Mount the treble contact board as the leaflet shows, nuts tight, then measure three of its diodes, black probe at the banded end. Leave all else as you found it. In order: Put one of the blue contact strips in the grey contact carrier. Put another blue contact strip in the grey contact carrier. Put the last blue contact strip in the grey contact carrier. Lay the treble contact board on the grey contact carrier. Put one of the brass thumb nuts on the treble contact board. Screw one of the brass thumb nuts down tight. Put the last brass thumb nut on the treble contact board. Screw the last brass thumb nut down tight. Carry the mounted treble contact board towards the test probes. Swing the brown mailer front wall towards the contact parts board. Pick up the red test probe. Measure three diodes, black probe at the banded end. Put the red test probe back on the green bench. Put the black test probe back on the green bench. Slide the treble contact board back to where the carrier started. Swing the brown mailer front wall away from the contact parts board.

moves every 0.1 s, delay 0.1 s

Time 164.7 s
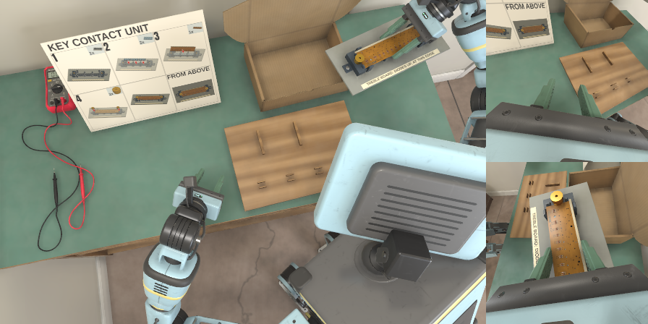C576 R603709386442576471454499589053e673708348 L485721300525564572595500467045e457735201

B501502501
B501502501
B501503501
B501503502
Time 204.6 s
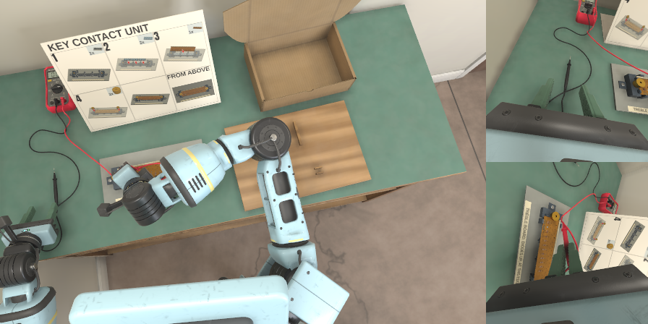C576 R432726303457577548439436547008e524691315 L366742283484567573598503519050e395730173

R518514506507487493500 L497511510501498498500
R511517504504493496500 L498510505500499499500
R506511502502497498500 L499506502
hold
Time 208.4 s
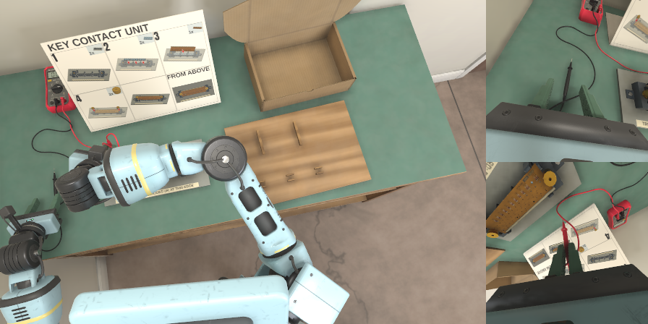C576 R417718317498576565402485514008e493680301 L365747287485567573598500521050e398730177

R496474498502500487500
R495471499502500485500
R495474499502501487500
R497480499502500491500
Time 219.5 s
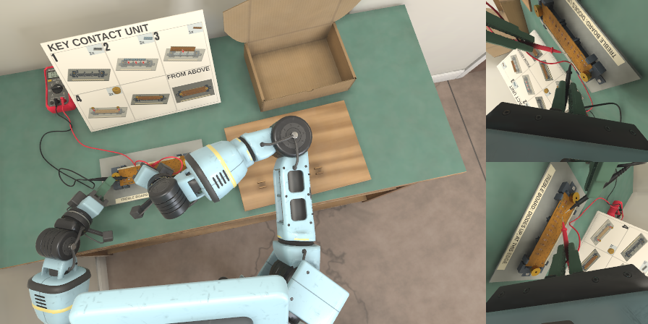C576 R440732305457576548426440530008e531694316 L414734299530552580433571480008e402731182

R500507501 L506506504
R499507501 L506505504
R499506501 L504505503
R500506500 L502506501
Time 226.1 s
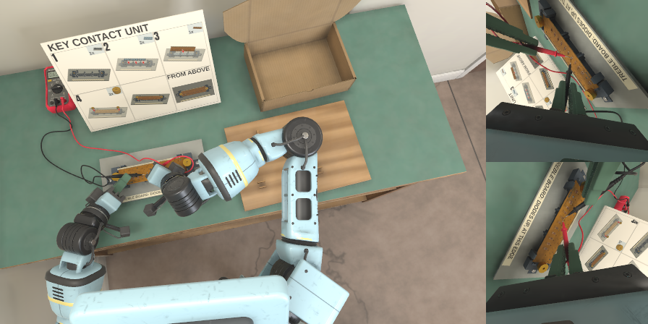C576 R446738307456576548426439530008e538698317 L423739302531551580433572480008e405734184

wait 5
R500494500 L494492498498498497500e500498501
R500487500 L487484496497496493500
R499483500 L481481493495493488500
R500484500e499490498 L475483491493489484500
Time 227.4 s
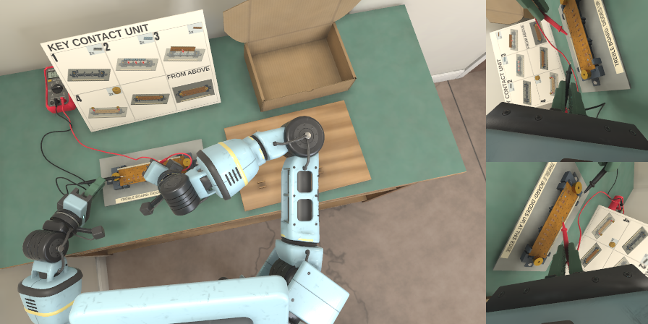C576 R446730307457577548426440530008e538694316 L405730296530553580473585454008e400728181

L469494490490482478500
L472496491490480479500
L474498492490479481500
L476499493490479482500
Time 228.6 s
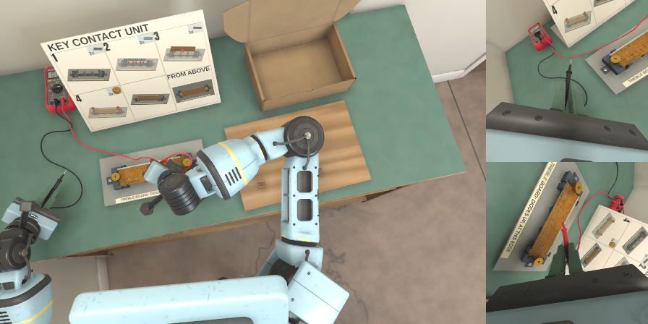C576 R446730307457577548426440530008e538694316 L376730291500566576586538467008e398719181

L483503508500475483500
L484503509501477484500
L485503508501480486500
L487503507502484488500
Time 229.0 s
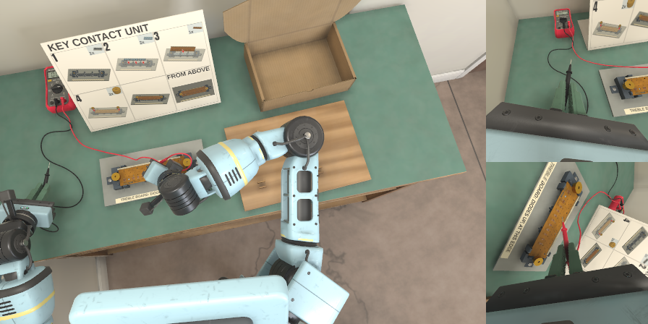C576 R446730307457577548426440530008e538694316 L370731294491567574599517497008e401717184

L489502505502487491500
L492506503501491494500
L495517502500496497500
L499530501500499499500
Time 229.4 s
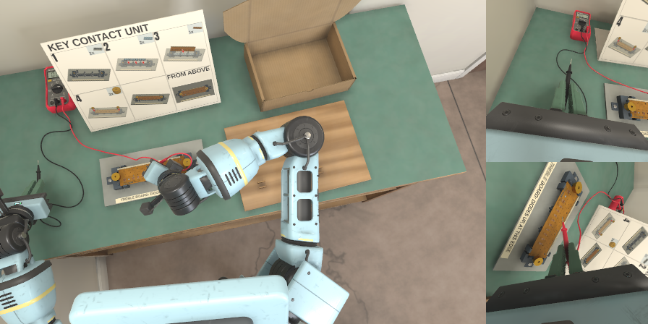C576 R446730307457576548426440530008e538694316 L364734296486567573598501518008e404715188

L500538500
L499538500
L500532500
L501524500
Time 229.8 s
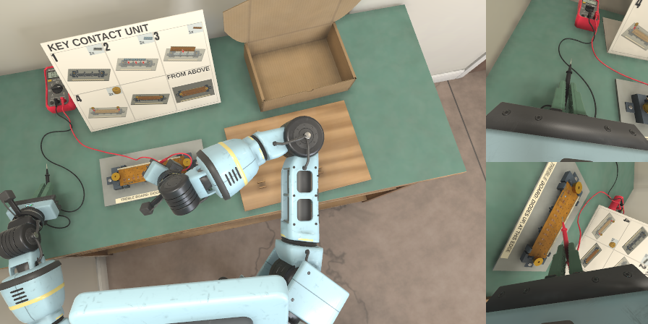C576 R446730307457577548426440530008e538694316 L364748297486567573598501518008e404722187

L500513499
hold
L500500500
hold
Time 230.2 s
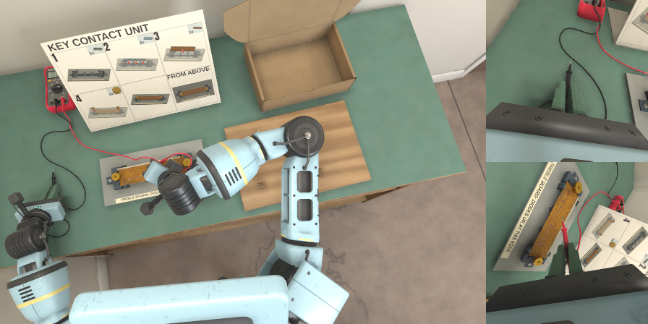C576 R446730307457577548426440530008e538694316 L364754296486567573598501518008e404726187

L500500500
L500502500
L500505500
L500506500
L500506500
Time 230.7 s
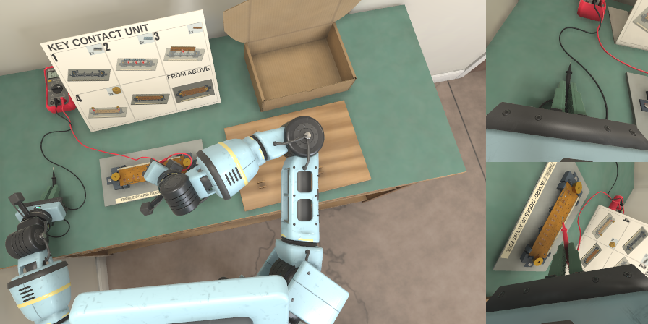C576 R446730307457577548426440530008e538694316 L364756296486567573598501518008e405726187

L500505500e503505502
L500500500e500500500
hold
hold
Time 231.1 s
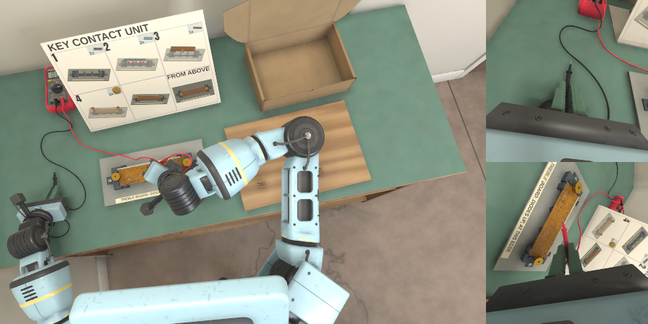C576 R446730307457576548426440530008e538694316 L364756296486567573598501518008e405727187

hold
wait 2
L500500500500500500520
hold
hold
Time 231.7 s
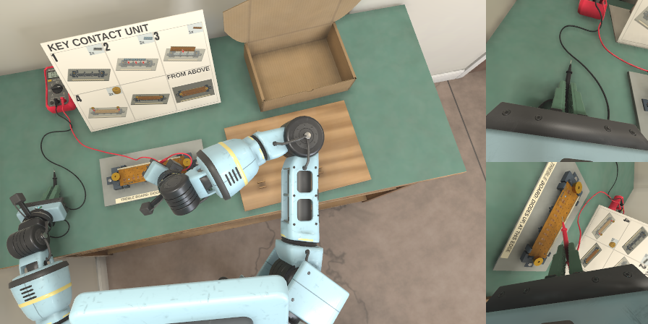C576 R446730307457577548426440530008e538694316 L364756296486567573598501518016e405726187

hold
L500499500
L500494500
L500487500
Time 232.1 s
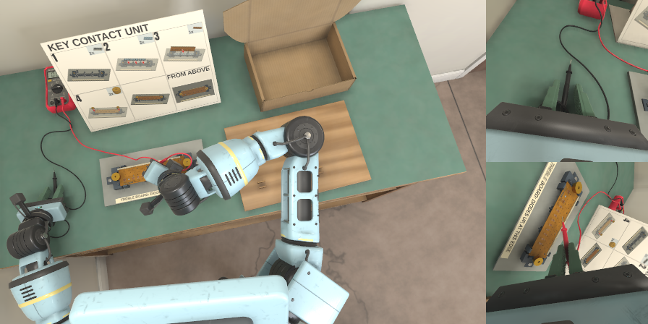C576 R446730307457577548426440530008e538694316 L364756296486567573598501518028e405726187

L500479500
L500474500
L500482500
L500494500
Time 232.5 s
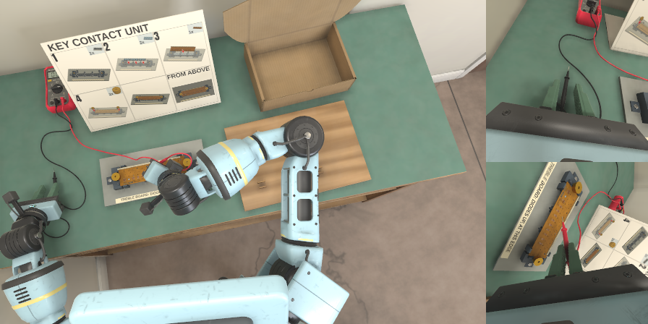C576 R446730307457576548426440530008e538694316 L364747297486567573598501518028e404722187

hold
hold
R498487500 L501492494498501498500
R494474499499502502500 L503483487495501495512
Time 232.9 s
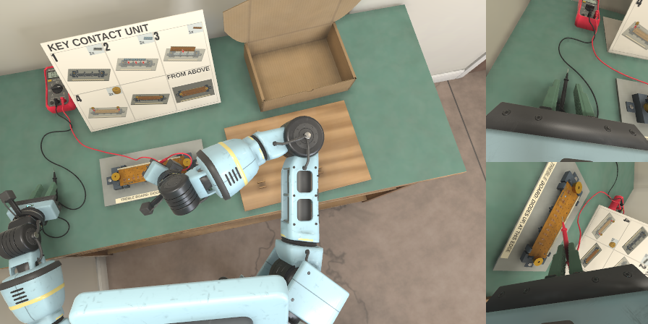C576 R446730307457577548426440530008e538694316 L364746296486567573598501518028e403721187

R480470497496505507500 L504477476492501491500
R466474497494508511500 L507477467489502487500
R458476496494509513500 L510476457486503484500
R457478496494510514500e467488494 L513475450486504482500
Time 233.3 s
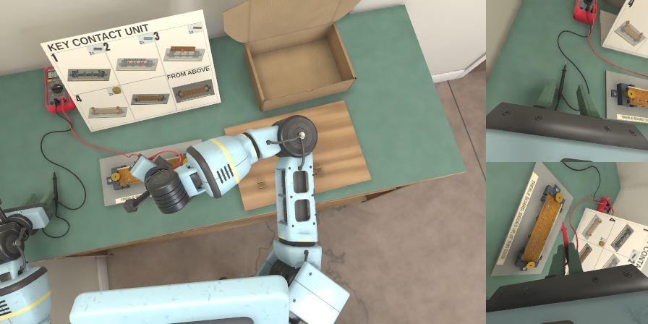C576 R437719306453575547434435539008e531690316 L366737287497576565598490516040e400716183

R456478496493510514500 L515475446488505482500
R456478496493510514500 L517477444492505483500
R460480496493509513500 L517483448498504486500
R462481497494508513500 L516487451503504490500
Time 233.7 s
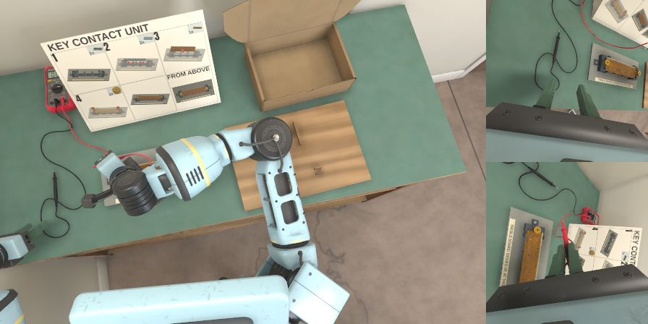C576 R416708304445569547458429556008e512685311 L374725261523583552593466513040e390716168

R464481497494508512500 L516491453507504495500e485532457
R465482497494508512500 L514494455511503501500e489535454
R465482497495508512500 L512497455513503507500e492532450
R461480497494509513500 L510498452514503513500e496530444
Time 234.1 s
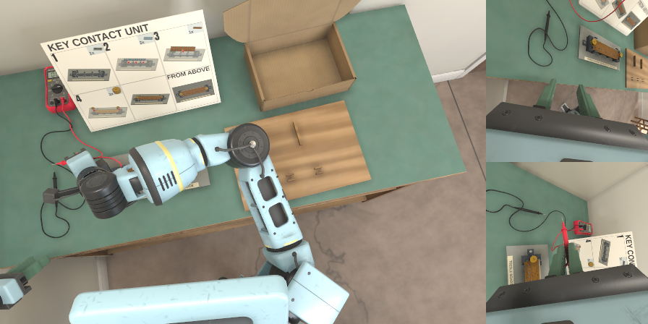C576 R400700303439564547479429568008e500684306 L381722241527575561593463504040e385730147

R458478496493510514500 L509500451514502517500
R457478496493510514500 L507501457512502518500
R457478496493510514500 L505501465509502517500
R458478497493510514500 L503501475506501513500
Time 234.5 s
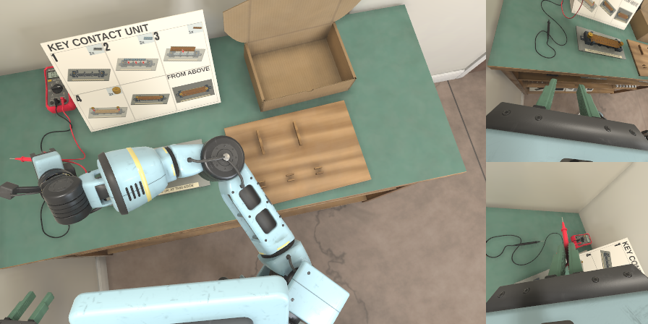C576 R383692301435557550500435576008e489682299 L384721223513568572599484497040e386738129

R460481499493510514500 L501501483504500509500
R464488502492511514500 L500500492502500505500
R471498507491511513500
R483513514490511511500
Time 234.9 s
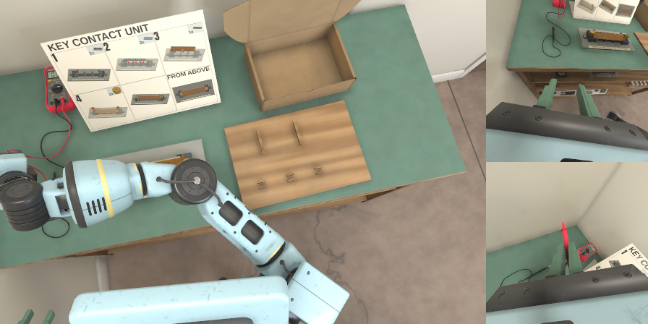C576 R366684300432550554525447581008e475682285 L385722215503564577600500496040e387740118

R495528521488510508500 L501500500
R505539526488509506500
R511545528488508505500
R513547528488508504500
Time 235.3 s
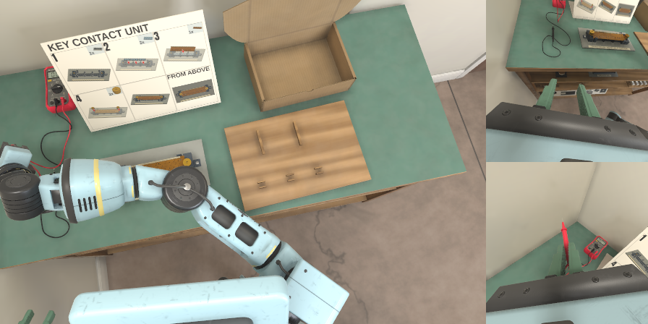C576 R362695308435551556544466583008e472688285 L385721215503564577600500496040e387740118

R513547527487508504500
R513547526487508504500
R514547524488509504500
R514544515490512504500e510519511
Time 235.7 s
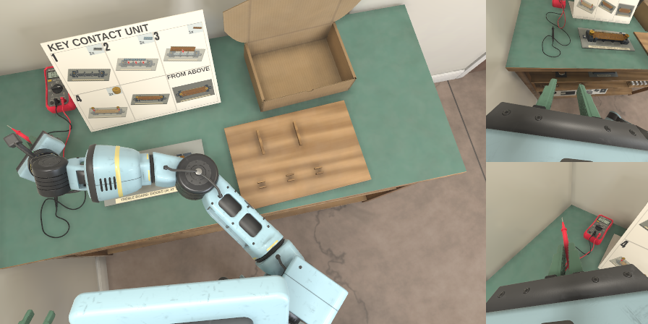C576 R368718321438559552557488581008e479702296 L385721215503564577600500496040e387740118

R514542504491515503500
R513535491493517502500
R511527480496518501500
R511524472497518499500
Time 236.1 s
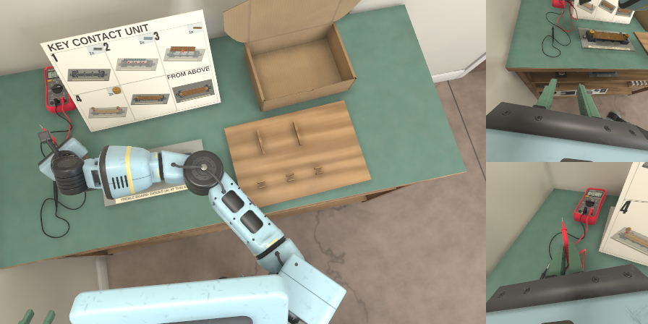C576 R374734323447563557573499569008e480708297 L385721215503564577600500496040e387741118

R511520470498519499500
R510519468499519499500
R510519468499518499500
R509518471499517499500e482504478
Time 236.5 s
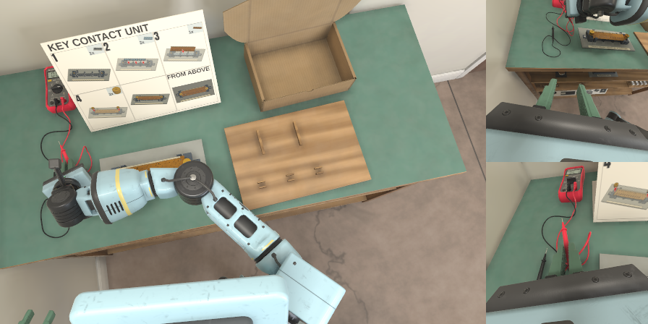C576 R379743310465565567589501546008e473712291 L385721215503564577600500496040e387741118

R508518476499515499500e485501480
R505518485499509499500e490502487
R502518493e495506494
R500510498500501500500
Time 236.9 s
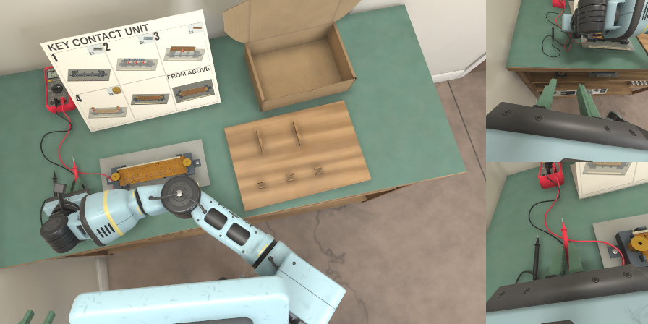C576 R382752299481566572597500526008e467714282 L385722215503564577600500496040e387740118

R500503500
hold
hold
R496492507500496500500
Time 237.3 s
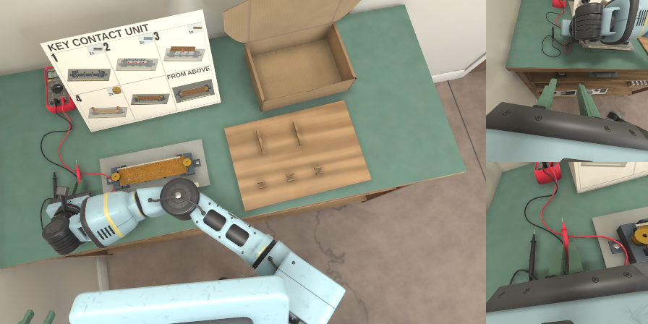C576 R382754299481566573597500525008e467714282 L385721215503564577600500496040e387740118

R492482514501491501500
R489474520501487501500
R486469523501484501500
R485467525502482502500
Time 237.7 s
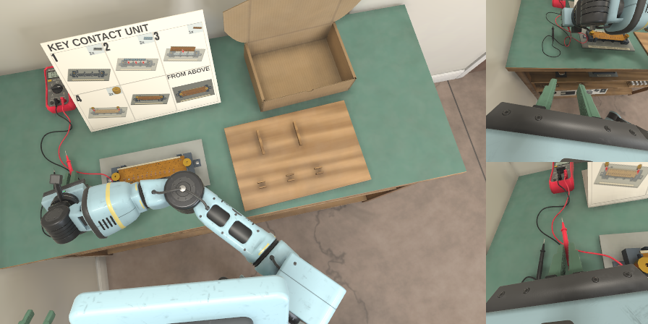C576 R378744307467565569590500543008e471709287 L385721215503564577600500496040e387740118

R485466526502482502500
R485465526502482502500
R484465525502482502500
R485466525502482502500
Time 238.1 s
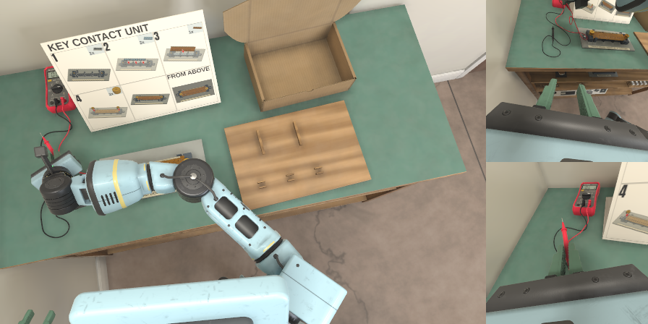C576 R370728318448562559575501566008e475703293 L385721215503564577600500496040e387740118

R485466526502482502500
R486468525502482502500
R487476522502482501500
R491500516500487499500
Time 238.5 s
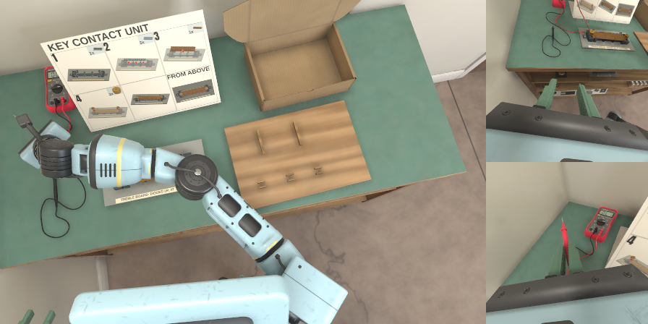C576 R365716328434559546558501582008e476700293 L385721215503564577600500496040e387740118

R497526508499493498500
R502542500498498497500
R505546495497501496500
R506546491497504496500
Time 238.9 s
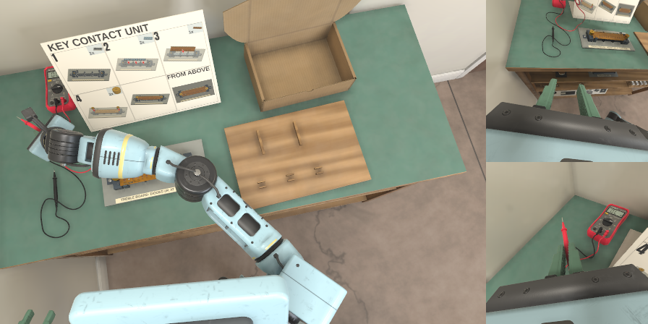C576 R364728330432563539550501587008e476704293 L385722215503564577600500496040e387740118

R507543489498507496500
R508535485499512497500
R508525481499516498500
R508516478499517498500
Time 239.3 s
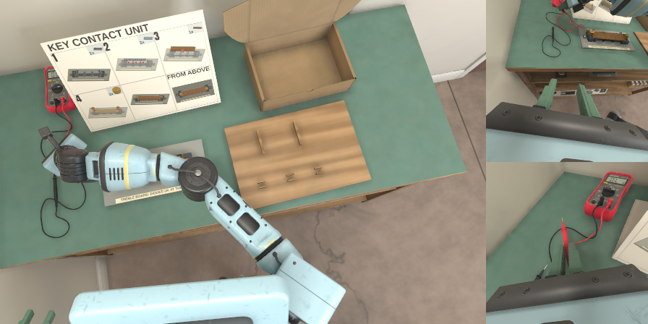C576 R367745325441567546562500579008e477711294 L385721215503564577600500496040e387740118

R507509478499518499500
R507504478500518500500
R507502479501518500500
R507501478501519500500
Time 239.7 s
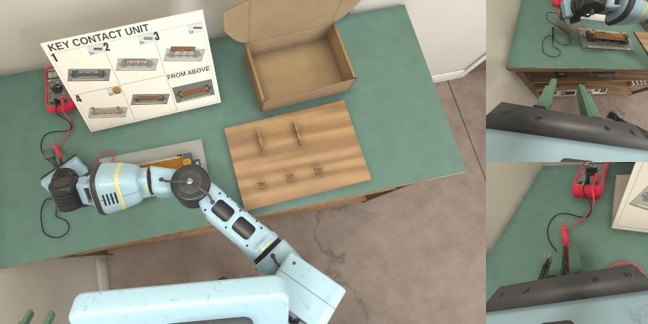C576 R371749315456567559580500559008e473712290 L385721215503564577600500496040e387740118

R507502478500519500500
R507502478500518500500
R508502479501517500500
R507503480501516500500
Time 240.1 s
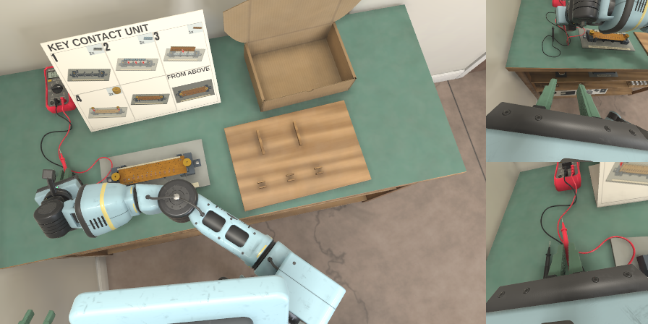C576 R374749306474567570594500535008e466712281 L385721215503564577600500496040e387740118

R506505482500514499500
R504510488500509499500
R502513495500505500500
R501509499
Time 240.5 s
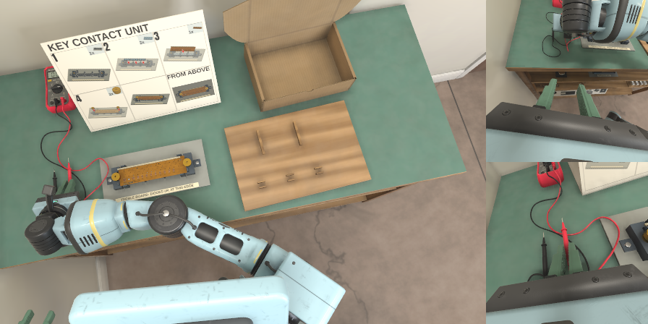C576 R377753299488566574599500517008e460714270 L385721215503564577600500496040e387740118

R500503499
hold
hold
R506501503500499500500
R512501507500498500500
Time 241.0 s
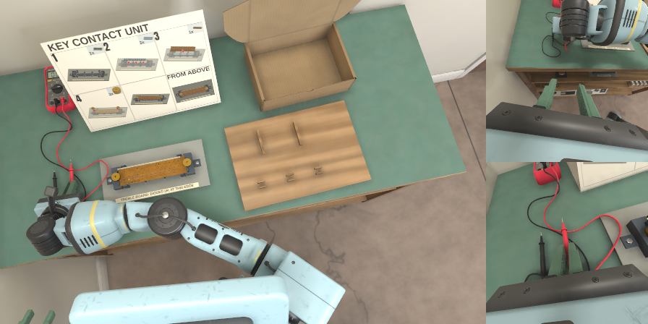C576 R377754299487567574599500517008e461715272 L385721215503564577600500496040e387740118

R515501510500498500500
R513501508500498500500e513498521
R508501504
hold
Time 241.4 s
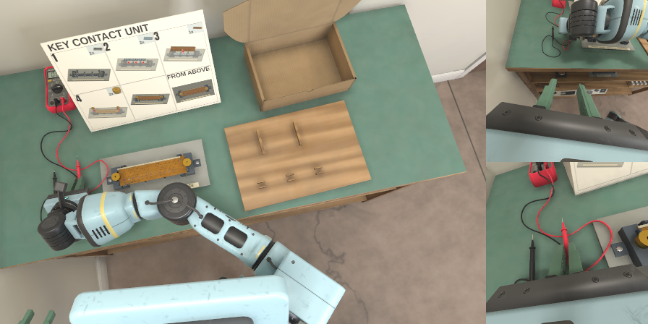C576 R382754302485566573598500520008e465715280 L385722215503564577600500496040e387740118

R500500500500500500500
hold
hold
R500502501
R500504501
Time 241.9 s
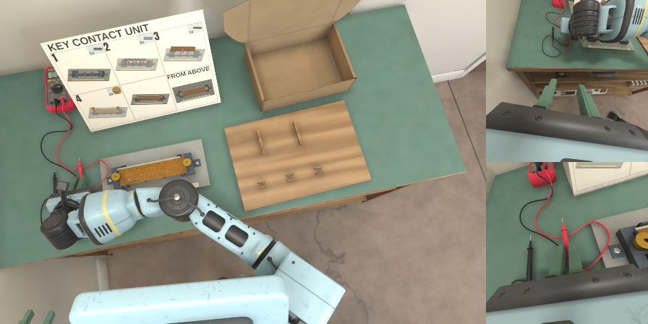C576 R383755302485566573598500520008e466715281 L385721215503564577600500496040e387740118

R500505500
R500505500
R500500500
hold
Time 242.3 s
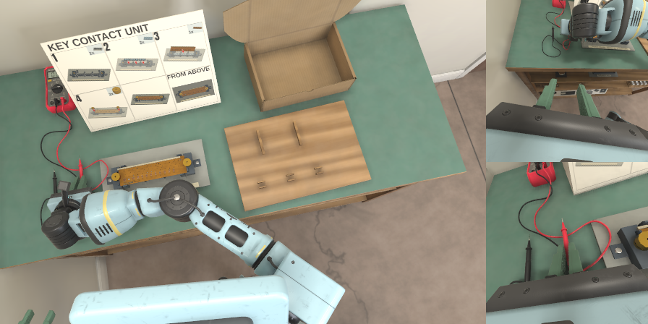C576 R383756303485566574598500520008e466715281 L385721215503564577600500496040e387740118

hold
hold
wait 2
R500500499500500500518
hold
